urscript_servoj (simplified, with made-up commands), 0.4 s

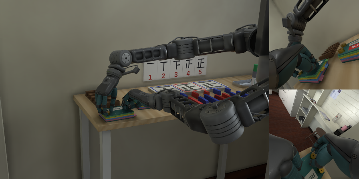R joints 74 28 -76 69 87 -54 -20, 670 -75 44, 1 1 -100, 56 83 2, 27, tips 15 26 124, 24 68 125, 6 68 125, -10 40 66. L joints 62 19 -91 94 -19 -46 90, 594 -129 37, 58 -35 -74, -63 38 -67, 0, tips 15 -49 122, 25 -50 126, 7 -51 126, -10 -41 62. Torso joints 203. Base. Camera 578 1203 541, -1 -95 -30, -100 1 2
right: servoj([1.2953, 0.4842, -1.3344, 1.2066, 1.5157, -0.9493, -0.3491])
right: rq_move(183)
right: set_thumb([0.015, 0.026, 0.124])
right: set_index([0.024, 0.068, 0.125])
right: set_middle([0.006, 0.068, 0.125])
right: set_ring([-0.010, 0.040, 0.066])
left: servoj([1.0888, 0.3303, -1.5850, 1.6492, -0.3346, -0.8011, 1.5680])
left: rq_move(255)
left: set_thumb([0.015, -0.049, 0.122])
left: set_index([0.025, -0.050, 0.126])
left: set_middle([0.007, -0.051, 0.126])
left: set_ring([-0.010, -0.041, 0.062])
set_torso([0.203])
set_base([0.000, 0.000, 0.0000])

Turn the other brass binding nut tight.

right: servoj([1.2924, 0.3201, -1.2245, 0.8656, 1.7679, -1.2250, -1.0701])
right: set_thumb([0.015, 0.026, 0.125])
right: set_index([0.024, 0.067, 0.126])
left: servoj([1.0840, 0.3286, -1.5895, 1.6444, -0.3323, -0.8012, 1.5686])
left: set_index([0.022, -0.043, 0.123])
left: set_middle([0.006, -0.045, 0.124])
set_base([0.000, 0.000, -0.0002])
